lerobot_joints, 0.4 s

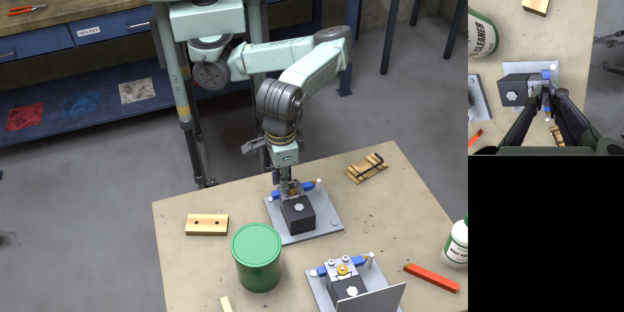R joints -70 106 71 102 70 105 46, 670 127 98, 0 0 -100, -99 -11 0, 10. Torso joints 591. Base. Camera 1336 40 903, -69 -2 -72, 9 99 -11
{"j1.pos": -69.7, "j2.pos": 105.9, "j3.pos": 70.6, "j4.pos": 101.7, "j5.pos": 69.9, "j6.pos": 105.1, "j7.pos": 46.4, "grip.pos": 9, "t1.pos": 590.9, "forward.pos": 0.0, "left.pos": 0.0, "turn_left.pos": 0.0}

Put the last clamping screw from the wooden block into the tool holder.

{"j1.pos": -69.7, "j2.pos": 105.8, "j3.pos": 70.6, "j4.pos": 101.8, "j5.pos": 69.9, "j6.pos": 105.0, "j7.pos": 46.4, "grip.pos": 15, "t1.pos": 590.8, "forward.pos": 0.1, "left.pos": 0.0, "turn_left.pos": 0.0}
